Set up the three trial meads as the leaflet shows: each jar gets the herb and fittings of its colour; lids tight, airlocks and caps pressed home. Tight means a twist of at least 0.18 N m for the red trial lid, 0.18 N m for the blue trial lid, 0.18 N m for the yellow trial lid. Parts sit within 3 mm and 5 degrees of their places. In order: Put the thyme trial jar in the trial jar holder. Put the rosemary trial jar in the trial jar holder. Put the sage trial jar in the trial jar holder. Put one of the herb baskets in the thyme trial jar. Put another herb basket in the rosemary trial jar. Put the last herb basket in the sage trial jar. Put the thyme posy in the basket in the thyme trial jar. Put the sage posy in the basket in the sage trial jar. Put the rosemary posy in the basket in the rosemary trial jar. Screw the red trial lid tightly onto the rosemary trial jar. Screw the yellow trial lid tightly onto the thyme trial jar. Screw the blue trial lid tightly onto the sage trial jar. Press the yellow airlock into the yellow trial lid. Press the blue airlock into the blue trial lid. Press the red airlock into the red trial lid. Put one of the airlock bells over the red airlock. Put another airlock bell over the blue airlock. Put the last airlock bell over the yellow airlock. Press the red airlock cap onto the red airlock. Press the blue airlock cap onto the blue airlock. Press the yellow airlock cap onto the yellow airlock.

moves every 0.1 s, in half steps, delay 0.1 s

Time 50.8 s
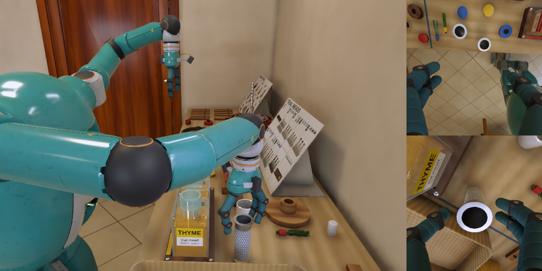C520 R522611397500600500581500559063t500457645i512537646m488537646e478546337 L468555525500600500499500400102t500560646i512442647m488442647e406519559

Rt500501500i500503500m500503500
hold
Rt500504500i500496500m500495500
Rt500512500i500488500m500488500
Ri500488500
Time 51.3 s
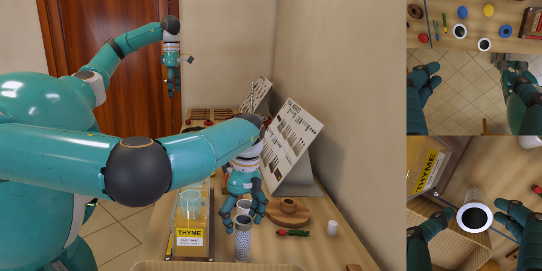C520 R522611397500600500581500559056t500463645i512536646m488536646e478547337 L468555525500600500499500400102t500560646i512442647m488442647e406519559

Rt500512500i500488500m500488500
Rt500502500i500499500m500499500
Rt500509498i500493499m500493499
Rt500520493i500486496m500484495
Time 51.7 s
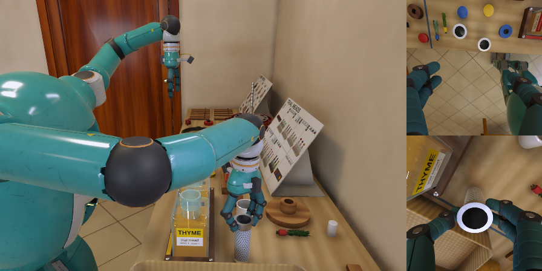C520 R522611397500600500581500559034t500473646i512524646m488526647e478547337 L468555525500600500499500400102t500560646i512442647m488442647e406519559

Rt500531486i500477491m500474491
R500494500i500478491m500474490
R500470500t500527488i500479492
R500442500t500521492i500485495m500478493
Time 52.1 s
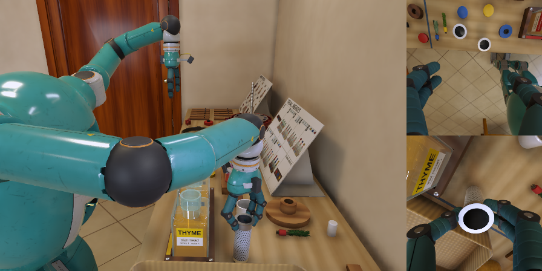C520 R522610397500600500581500559029t500477644i512521645m488525646e478545337 L468555525500600500499500400102t500560646i512442647m488442647e406519559

R498416500t500520492
R498402502
R500394502t500524490i500482494m500476492e496442507
R498394500t500527488i500480493m500474490e496442509
